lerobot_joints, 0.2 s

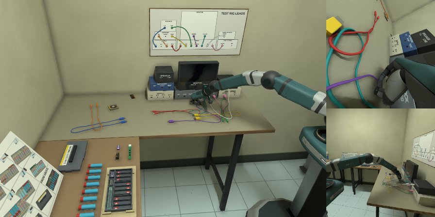R joints 53 71 50 14 -35, 527 -643 821, -16 -38 -91, 90 -44 3, 0, tips 18 38 107, 19 51 108, 7 44 64. Torso joints 606. Base. Camera 947 757 1633, -11 -85 -51, -99 12 2
{"j1.pos": 53.5, "j2.pos": 70.9, "j3.pos": 50.1, "j4.pos": 14.5, "j5.pos": -35.4, "grip.pos": 0, "thumb_x.pos": 17.7, "thumb_y.pos": 38.0, "thumb_z.pos": 106.9, "index_x.pos": 19.1, "index_y.pos": 51.2, "index_z.pos": 108.1, "middle_x.pos": 6.7, "middle_y.pos": 43.7, "middle_z.pos": 64.2, "t1.pos": 606.0, "forward.pos": 0.0, "left.pos": 0.0, "turn_left.pos": 0.0}

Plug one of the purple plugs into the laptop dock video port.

{"j1.pos": 51.9, "j2.pos": 70.5, "j3.pos": 50.8, "j4.pos": 14.2, "j5.pos": -35.4, "grip.pos": 0, "thumb_x.pos": 18.2, "thumb_y.pos": 44.5, "thumb_z.pos": 102.9, "index_x.pos": 20.6, "index_y.pos": 44.2, "index_z.pos": 104.1, "middle_x.pos": 6.7, "middle_y.pos": 44.6, "middle_z.pos": 63.2, "t1.pos": 606.0, "forward.pos": 0.0, "left.pos": 0.0, "turn_left.pos": 0.0}
